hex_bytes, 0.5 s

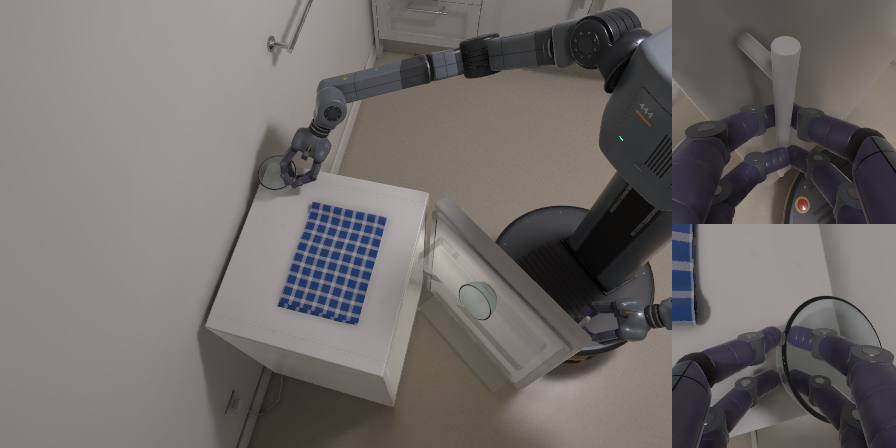R -310 1359 778, -54 76 -37, -84 -41 36, 3, tips 22 -10 176, 22 12 177, -22 10 176, -22 -13 176. L 478 1531 345, -76 65 5, 6 0 100, 0, tips 22 4 175, 22 -3 175, -22 -2 172, -22 10 177. Camera 1741, -12 90 41, 99 13 0

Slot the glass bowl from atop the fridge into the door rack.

90A801566800800800FFF8018ED77280069C7138006B372C80099472E800800800800800800FFF800800800800800800800800800800800800
